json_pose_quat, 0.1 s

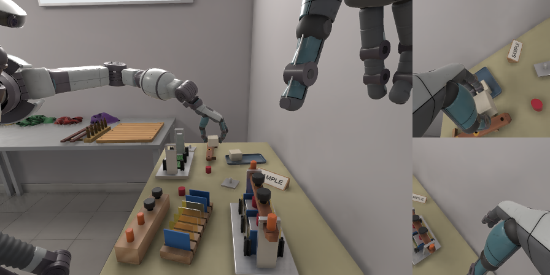R 679 -612 430, 0 0 -100, 100 0 0, 119, tips 21 -14 152, 30 130 154, 6 130 155. L 837 124 115, 1 0 -100, -93 36 -1, 47, tips 21 -24 153, 34 -92 155, 9 -91 154. Base. Camera 446 -784 461, 35 88 -32, 93 -37 -2
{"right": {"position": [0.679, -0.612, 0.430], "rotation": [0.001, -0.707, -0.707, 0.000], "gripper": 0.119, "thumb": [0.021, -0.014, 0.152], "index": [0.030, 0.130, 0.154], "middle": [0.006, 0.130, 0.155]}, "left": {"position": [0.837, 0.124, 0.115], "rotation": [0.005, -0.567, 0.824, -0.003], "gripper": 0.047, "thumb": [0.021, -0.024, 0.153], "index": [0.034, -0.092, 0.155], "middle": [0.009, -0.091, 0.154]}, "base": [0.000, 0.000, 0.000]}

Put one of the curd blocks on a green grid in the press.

{"right": {"rotation": [0.000, -0.707, -0.707, 0.001]}, "left": {"position": [0.784, 0.142, 0.119], "rotation": [0.001, -0.558, 0.830, -0.001], "gripper": 0.032, "thumb": [0.021, -0.028, 0.153], "index": [0.033, -0.090, 0.154], "middle": [0.009, -0.089, 0.154]}}
